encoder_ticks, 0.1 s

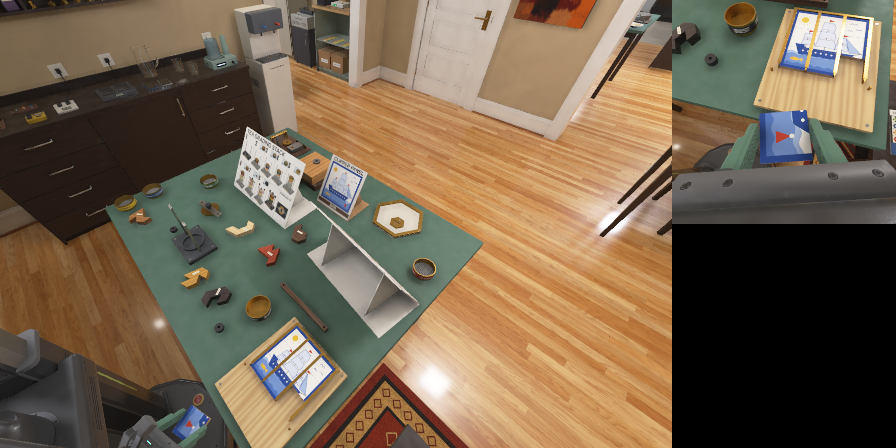R joints -45 34 111 65 40 56, 246 333 963, -26 57 -78, 91 42 0, 57. Torso joints 530. Base. Camera 529 542 1728, -54 41 -73, 61 79 -1
1537,2438,3307,2791,2507,2688,57,530,0,0,2048

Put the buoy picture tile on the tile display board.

1527,2497,3204,2685,2598,2686,49,530,0,0,2048
